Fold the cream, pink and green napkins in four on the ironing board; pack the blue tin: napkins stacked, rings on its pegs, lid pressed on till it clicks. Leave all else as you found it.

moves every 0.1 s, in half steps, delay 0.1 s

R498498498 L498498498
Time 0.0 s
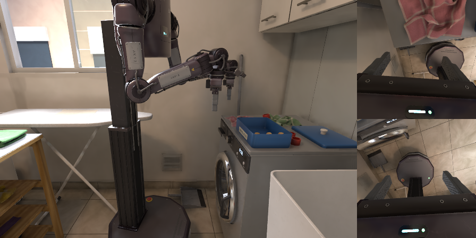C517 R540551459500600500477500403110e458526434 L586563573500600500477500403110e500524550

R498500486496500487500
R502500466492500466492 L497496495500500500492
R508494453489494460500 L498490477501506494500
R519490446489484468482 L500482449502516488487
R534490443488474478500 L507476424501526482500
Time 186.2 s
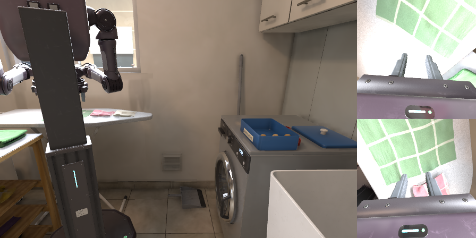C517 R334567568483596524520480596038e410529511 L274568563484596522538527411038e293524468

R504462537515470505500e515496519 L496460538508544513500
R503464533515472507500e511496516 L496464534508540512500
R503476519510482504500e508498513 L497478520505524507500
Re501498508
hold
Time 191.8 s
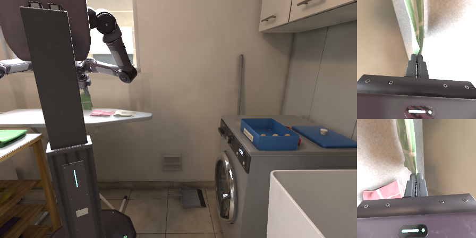C517 R335559591490584554499446584002e424518540 L273559590479588543478538410002e275508484

R500558453508504491500 L502558452523494469500
R500558453507504493500 L501556456522486467500
R502556454507504495500 L502552454519486471500e504526426
R502552450507502495500 L500548451516490478500
R501548447507500497500 L500546449512494490500
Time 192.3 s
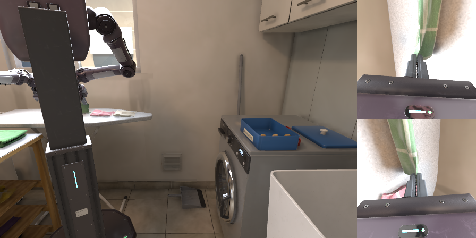C517 R335574579498579561499439579002e423511550 L274574578497581559498559419002e271516460

R501546447506500499500 L500544449509498497500
R502540450506500501500 L502542452506500499500
R504536454 L502536454
R501530456 L503530456502500500500
R501524460500500500522 L503524460502500500522
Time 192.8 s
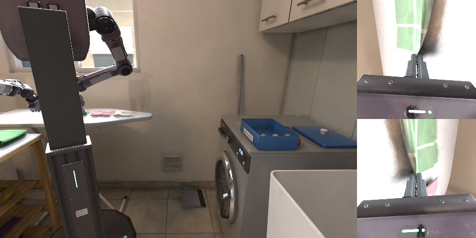C517 R335586566499576565499435576002e416508553 L273586565499577564501564423002e271517445

R500512474 L502512474
R502502490
L502498498
hold
hold
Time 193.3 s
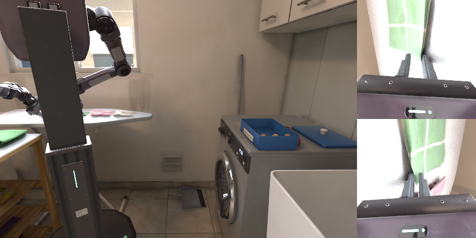C517 R335588562499576565499435576016e413509553 L274588560499576564501564424024e270517440

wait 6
L502498500
hold
R502500500 L502498500
hold
hold
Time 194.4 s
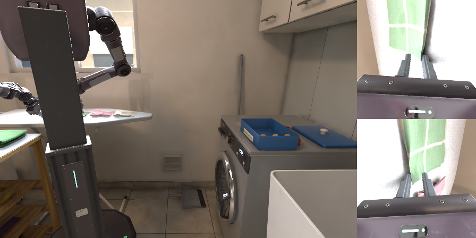C517 R335588562499576565499435576024e413509553 L274588560499577564501564423024e270517440

R503476482 L503476480
R503454470500496498503 L508454465498496500503
R502450488499484494500 L525450470497486491500
R503456521496470487505 L547454486495472483505
R503460555495454483500 L570460504492460474500
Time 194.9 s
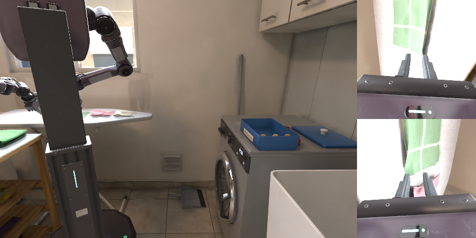C517 R335579559496577564490436576029e417510552 L277580555497578563510563423024e269515434

R503464578493446481500 L583464514491452470508
R502462585493442479500e533466524 L588464517489448468500
R503464580494442477505e521460530 L587464515489448468500
R501462579494442477500 L587464513489448468500
R501462577493442479503 L587462511491448468505
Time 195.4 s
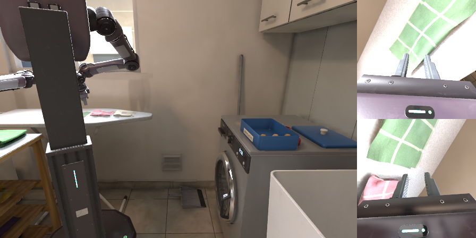C517 R335570581481583553441448561034e427501558 L300570559494584554561546435032e286525440

R503462578493444479500 L587464513491450468500
R503462578494444477503 L587464515489450468503
R503462580492442476500 L587464515489448468500
R502464573493446481500 L581464512491452470500
R501476543496466489500 L550478504495472481500
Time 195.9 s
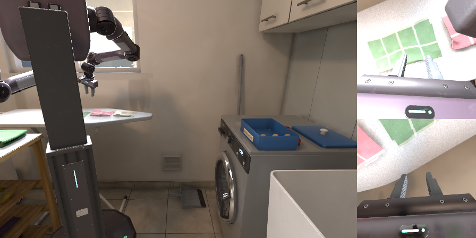C517 R336560603476590535408467521040e427488567 L324560564497590543595516472040e302529452

R500490510499488496500
hold
L497498495
L498498498500500500500
hold
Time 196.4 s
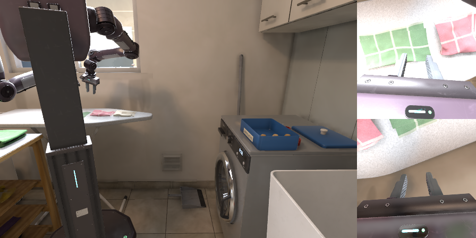C517 R336557606475592531405470512040e426484569 L327558564499591542597511479040e305529455

R498500498
hold
R499500496
hold
hold
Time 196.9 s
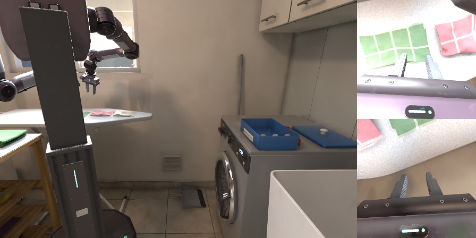C517 R336558606475592531405470513040e426484569 L328558564499591541597511479040e306529456

hold
B501500505
B502501519
B504502537
B505502551
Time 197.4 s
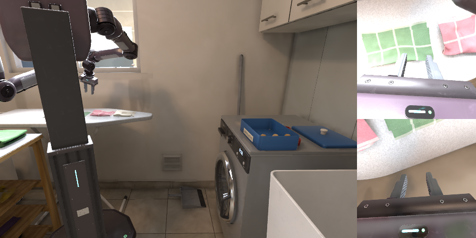C517 R330558606474592530405470509040e423484570 L324558563497591541598511483040e305529455

B506503555
B506503548
B504502533
B501500514
hold
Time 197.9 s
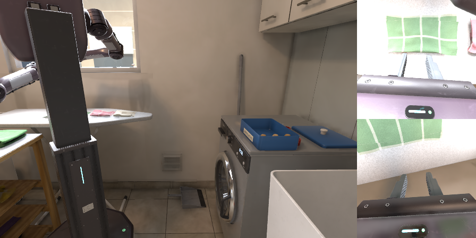C517 R302558598470592526405471493040e400484579 L303558555491591540599510499040e304529445

hold
hold
hold
hold
hold
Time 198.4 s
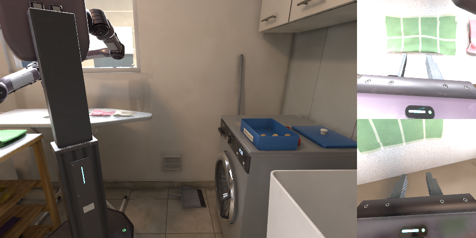C517 R304558599470592526405470494040e400484579 L305558556491591540599511499040e305529445

hold
hold
hold
hold
hold
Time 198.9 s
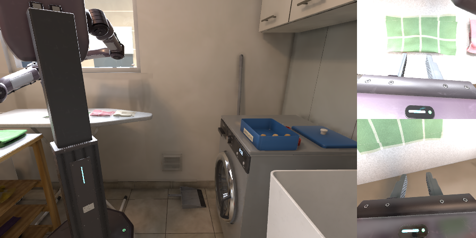C517 R304558598470592526405470493040e400484579 L305558555491591540599511499040e305529445

hold
Le495498507
hold
R499514492493498495500 L500516502496500497500
R498542486482496487500 L501540508490498496500
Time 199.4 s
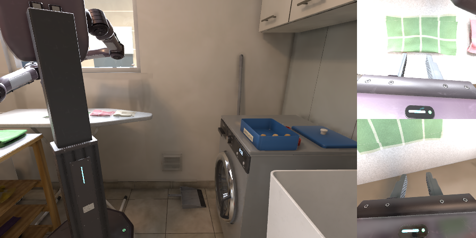C517 R304558598470592525405471493040e400484579 L304559556491591540599511499040e303529445

R497558483475496482500 L500556514487498496500
R497562483473496479500 L499562516485498493500e509494542
R497560481475494480500 L500560514485498493500
R499560480475494480500 L500558514485500493500
R501552480477496482500 L500552512487500494500
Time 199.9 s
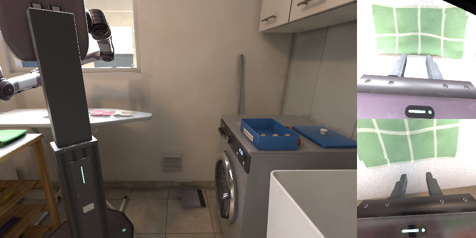C517 R303575594487599501401487494040e384487576 L304575560495596527600505500040e306528454

R501544482478496486500 L501544508490498496500
R501538484482496487500 L501538506490498496500
R502532488488498490500 L501532504492500497500
R502526490493500493500 L499524504
R508528487495500495500 L500522500498500500500
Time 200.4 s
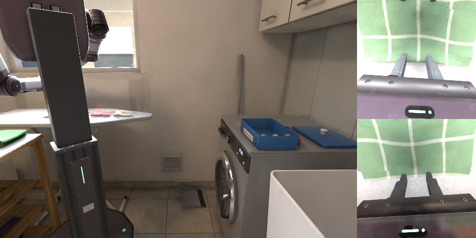C517 R303587591499599484400498492040e362488567 L304586563499598518600501500040e307525463

R501518496500500500500 L500522498
R502514500502500500500e468496472 L500524498e490494512
R508514499500502498492e481496479 L500520498500498500490
Re489498484 L499512496500496500490
R518512489497502495484 L499506496500498498490
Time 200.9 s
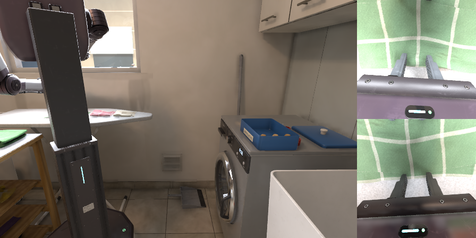C517 R301592592499599484400498492040e350486558 L305591564499598518600501501039e306524465

Re505502505 L499506496500498500490
R509504493500502500490 L498506498500496500490
R507504495500502500490e505500505 L498506498498496500490
R507506495500504498490e502502500 L499506496498496500490
R507506495500504498490e498504498 L499506496500496500490
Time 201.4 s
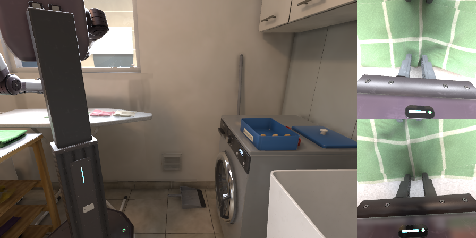C517 R302592591500599483400500494024e350486559 L304592564499598517600500503020e306524465

R507506495500504500490e499506496 L501506496500498500490
R509506493500504500493e499508494 L501508496500498498490
R511506496500502498493e497508493 L501508496500498498494
L501508496498498500495
hold
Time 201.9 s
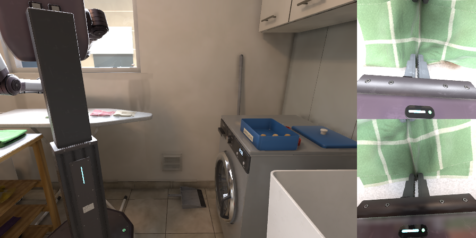C517 R302592591500599483400500497006e350486559 L304591564499598518600500506004e306524465

hold
hold
L503508496500500500490
hold
hold
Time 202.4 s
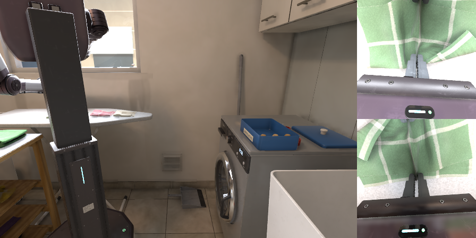C517 R302592591500599483400500497006e350486559 L304592564499598518600500506002e306524465

hold
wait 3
R511504494500498500500 L503504494
R511500494 L503500494498502500500
R511498496 L503498496498504500500
R509496495500498500495 L503498496500502500500
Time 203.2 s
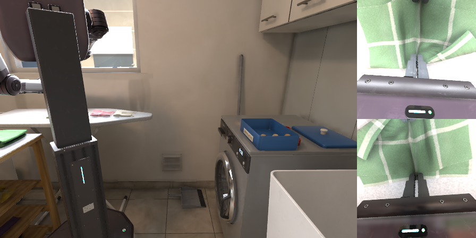C517 R302592591500598483400500496006e352485561 L304591564499598517600500505002e306524465

hold
L501498494
hold
hold
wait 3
R507474493 L501476496
